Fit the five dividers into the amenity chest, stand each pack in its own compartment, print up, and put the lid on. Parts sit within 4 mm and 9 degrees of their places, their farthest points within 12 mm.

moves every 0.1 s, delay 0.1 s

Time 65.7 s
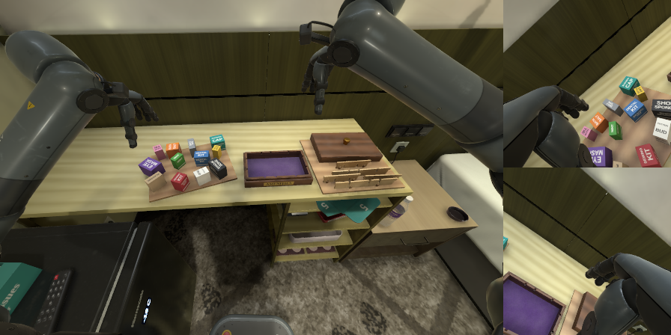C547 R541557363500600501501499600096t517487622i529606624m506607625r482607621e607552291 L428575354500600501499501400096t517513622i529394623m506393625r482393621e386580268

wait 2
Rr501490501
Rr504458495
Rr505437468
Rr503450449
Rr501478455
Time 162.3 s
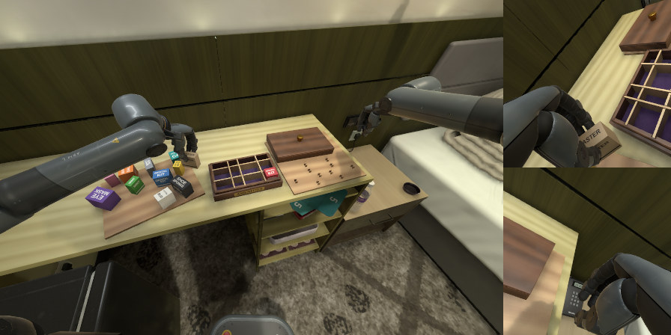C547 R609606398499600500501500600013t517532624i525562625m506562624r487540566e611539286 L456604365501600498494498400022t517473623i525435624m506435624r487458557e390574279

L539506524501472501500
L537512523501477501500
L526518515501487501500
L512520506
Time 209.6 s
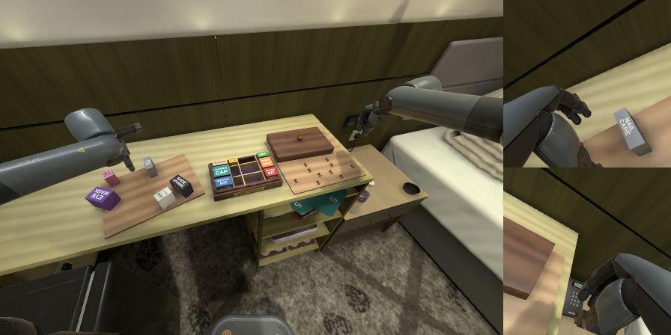C547 R609606398499600500501500600013t517532624i525562625m506562624r487540566e611539286 L389612362501600500566500425075t517499624i528408625m506407625r487460567e376550256

L454510492500495501500
L468517494
L484520497500499500500
L495514499
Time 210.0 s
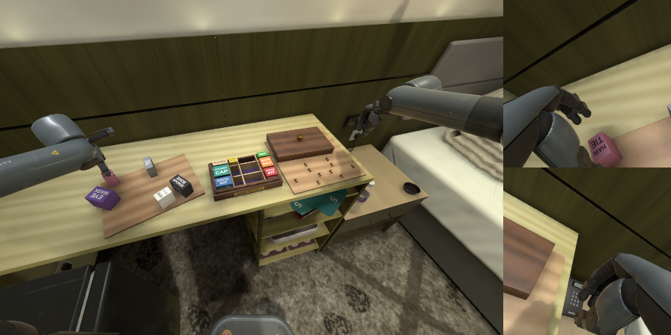C547 R609606398499600500501500600013t517532624i525562625m506562624r487540566e611539286 L373618359500600500570499429075t517499624i528408625m506407625r487460567e376550253

L499505500
hold
R500500499
hold
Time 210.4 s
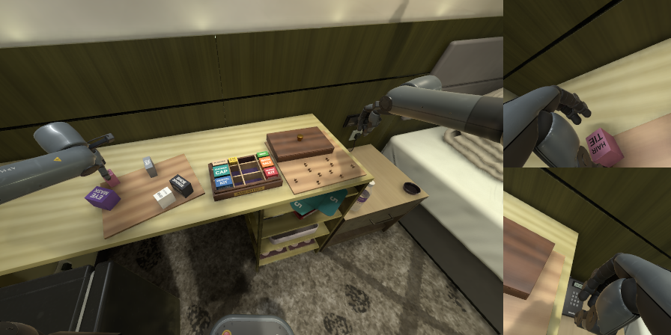C547 R609606398499600500501500600013t517532624i525562625m506562624r487540566e610539286 L372620359500600500571500429075t517499624i528408625m506407625r487460567e376550253

hold
L501503501t500495500i500505500m500505500
L502506501t500490500i499511500m500511500
L501509500t500489500i499511500m500512500
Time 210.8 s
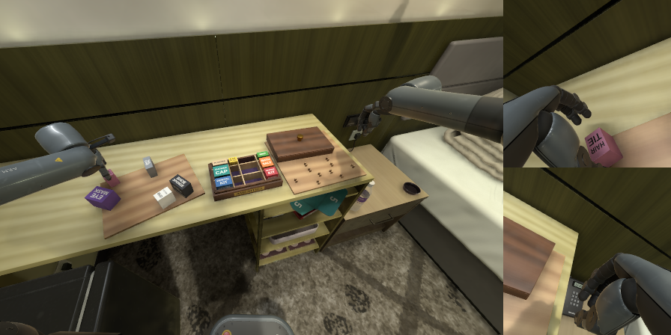C547 R609606398499600500501500600013t517532624i525562625m506562624r487540566e611539286 L372622360500600500570500429065t517494624i527413625m506413625r487460567e376551254

L500509500t500490500i499511500m500512500
L500508500t500490500i499512500m500512500
L500507499t500491500i499512500m500512500
Lt500491500i499506500m500506500
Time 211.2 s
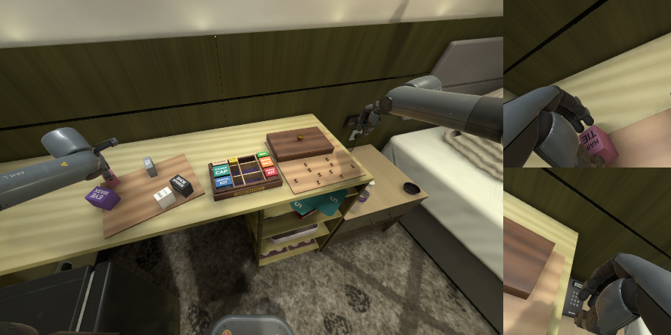C547 R609606398499600500501500600013t517532624i525562625m506562624r487540566e611539286 L372625360500600500571500429037t517482624i526428625m506428625r487460567e376553254

Lt500498500i500501500m500501500
L500501500t500498499i500502499m500501499r500500499
Lt500495499i500504499m500504499r500500497
L500499500m500504499
L500488500t501492499i500505499m500505499r500500497
L501474500r500500497
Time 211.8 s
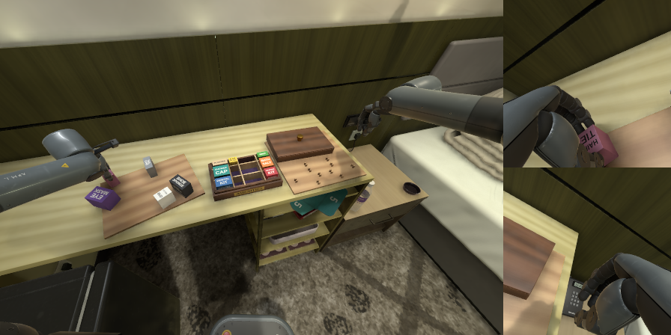C547 R609606398499600500501500600013t517532624i525562625m506562624r487540566e611539286 L372624359500600500570500429034t517481624i526430625m506430625r487460563e376552254

L504460500500502500500t501491499r500500497
L509454500500504500500r500500497
L521461499500513500500
L532474499500523500500r500499497
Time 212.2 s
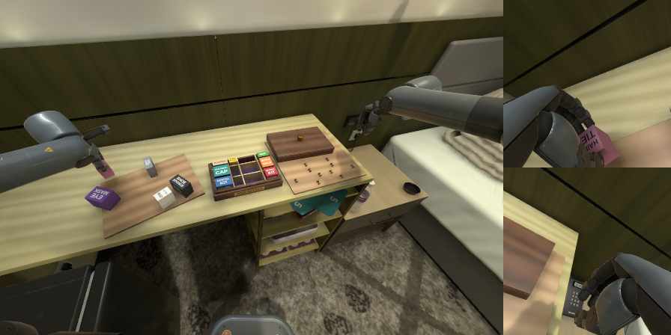C547 R609606398499600500501500600013t517532624i525562625m506562624r487540566e611539286 L377607359500600500564500423034t517481624i526431624m506431625r487460560e376544251

L535486499500528500500
L533494499500530499500
L532497499500531499500r500499499
L532499499500531499500
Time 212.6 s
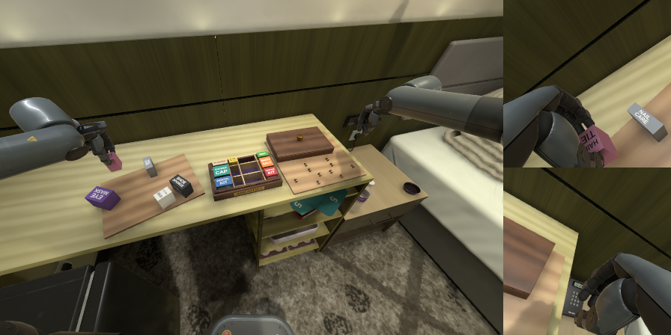C547 R609606398499600500501500600013t517532624i525562625m506562624r487540566e611539286 L390603359500600500530500405034t517481624i526431624m506431625r487459558e377538248

L532500498500531500500
L532500498500531500500
L532500499500531499500
L531499500500531499500
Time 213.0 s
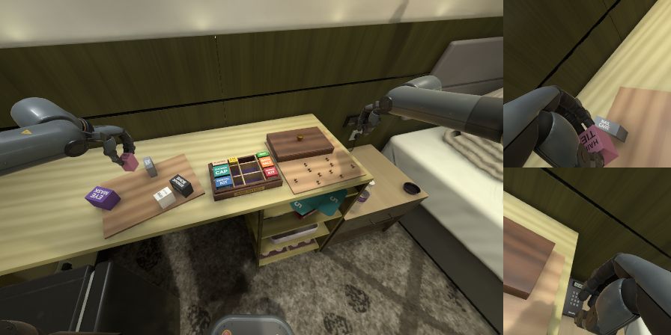C547 R609606398499600500501500600013t517532624i525562625m506562624r487540566e611539286 L404603358500600500484500401034t517481624i526431624m506431625r487458557e377539249

L531500499500531500500
L532500499500531500500
L532500498500531500500e502516520
L532500498500532500500e503518521
